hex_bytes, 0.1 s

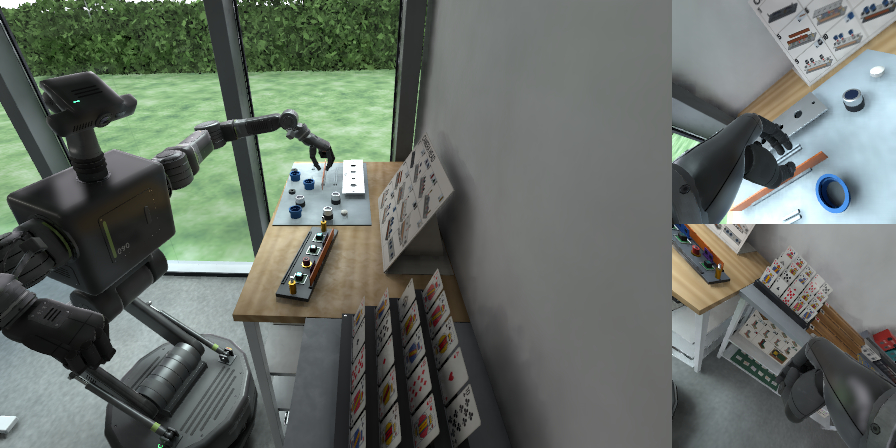R -402 487 352, 0 100 0, 100 0 0, 0, tips 21 44 80, 17 48 125, 6 43 74, -10 40 66, -22 39 59. L -67 569 1277, 9 100 -1, -99 9 7, 17, tips 15 -31 124, 23 -63 126, 6 -63 126, -10 -40 66, -21 -39 59. Base. Camera 654, -1 55 83, 100 3 0

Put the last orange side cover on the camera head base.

8048007FE800800800FFF80080080080080080080080080080080080080080080071481782F8027FB7EFD24800800800800800800800800800800800800800800800800800800
